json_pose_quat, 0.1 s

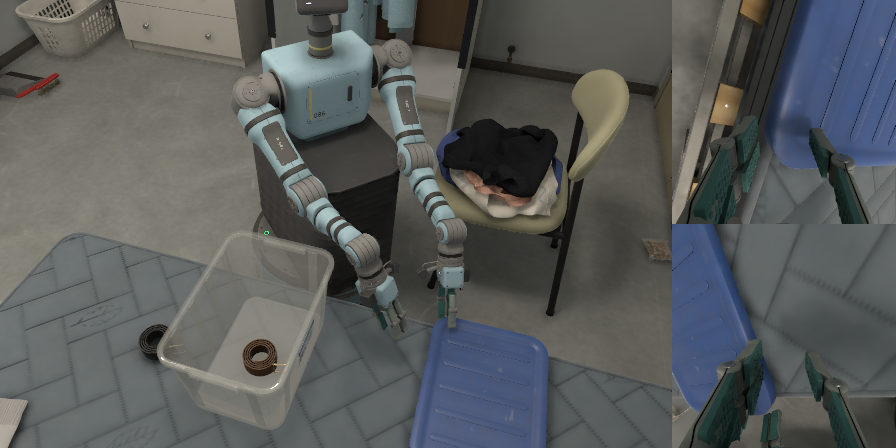R 609 -105 104, 37 17 -91, -83 -39 -41, 42. L 616 73 34, 46 -19 -87, 79 -35 50, 50. Camera 1195 -552 1216, -62 31 -72, 45 89 0
{"right": {"position": [0.609, -0.105, 0.104], "rotation": [0.176, -0.825, 0.525, -0.112], "gripper": 0.042}, "left": {"position": [0.616, 0.073, 0.034], "rotation": [0.214, 0.809, 0.529, 0.143], "gripper": 0.050}}

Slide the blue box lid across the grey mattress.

{"left": {"position": [0.616, 0.074, 0.026], "rotation": [0.214, 0.809, 0.529, 0.144]}}
